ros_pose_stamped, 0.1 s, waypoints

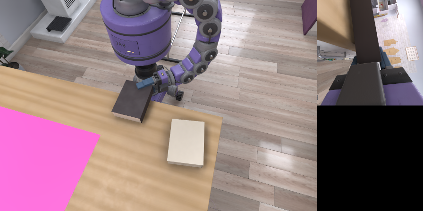R 360 182 27, 72 -69 -1, 1 0 100, 46. Base. Camera 763 486 725, -44 -25 -86, -39 92 -6
pose: {position: {x: 0.3599, y: 0.1818, z: 0.0271}, orientation: {x: 0.651, y: 0.281, z: 0.276, w: 0.649}}
gripper: {position: 0.0459}
base: {forward: 0.0000, left: 0.0000, turn_left: 0.000}

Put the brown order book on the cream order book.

pose: {position: {x: 0.3612, y: 0.1818, z: 0.0537}, orientation: {x: 0.651, y: 0.275, z: 0.281, w: 0.649}}
gripper: {position: 0.0364}
base: {forward: 0.0002, left: -0.0003, turn_left: -0.001}
